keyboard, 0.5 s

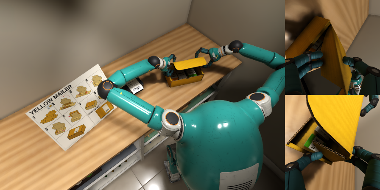R 364 851 801, -73 67 16, -53 -70 48, 46, tips 0 -32 130, 12 32 131, -12 30 131. L 197 852 756, 59 65 47, 26 -71 66, 45, tips 0 32 130, 12 -30 131, -12 -30 131. Base. Camera 976, 0 85 53, 100 0 0

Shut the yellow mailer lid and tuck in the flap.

R> f2 s5 i2 j1 x2 index 0 -2 -1 L> d2 f2 s4 i2 j1 x1
